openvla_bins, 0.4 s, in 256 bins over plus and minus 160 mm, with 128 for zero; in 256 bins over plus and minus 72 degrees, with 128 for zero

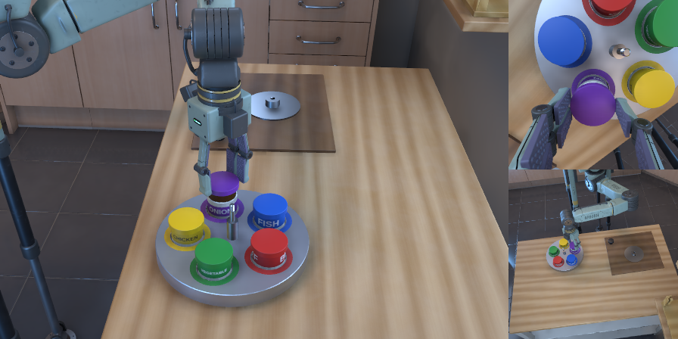R -53 11 938, -1 81 59, -74 39 -55, 54. Camera 659, 1 -81 -59

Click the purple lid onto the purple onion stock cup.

128 138 135 128 128 128 92
